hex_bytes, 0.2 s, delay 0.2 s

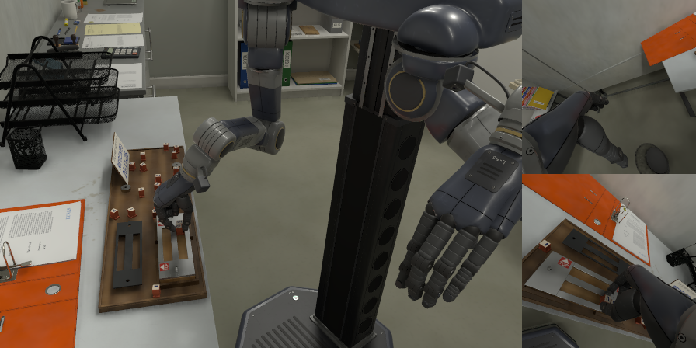R -164 663 813, 13 99 4, -99 13 -5, 3, tips 15 34 125, 16 58 125, 7 44 66, -10 41 59, -22 40 54. L 215 350 383, 0 100 0, 80 0 60, 96, tips 15 12 123, 21 -106 124, 4 -106 125, -13 -107 122, -28 -104 102. Base. Camera 1461, 2 54 84, 100 -4 0

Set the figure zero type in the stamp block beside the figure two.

7FC7F77FA800800800FFF800800800800800800800800800800800800800800800800800800800800800000800800800800800800800800800800800800800800800800800800
